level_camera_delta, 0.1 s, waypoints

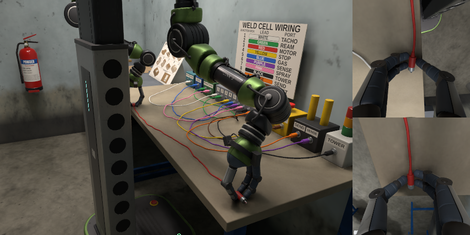R 170 420 555, 0 100 -1, 88 0 47, 12, tips 0 -16 145, 12 14 146, -12 13 147. L -201 420 1249, 0 100 0, -98 0 -20, 14, tips 0 18 145, 12 -13 146, -12 -13 146. Base. Camera 436, 1 37 93, 100 -2 0

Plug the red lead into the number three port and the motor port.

R501505502501500500498t500502500i500501500m500499500 L501506499500500499487t500497500i500504500m500504500 B500501501
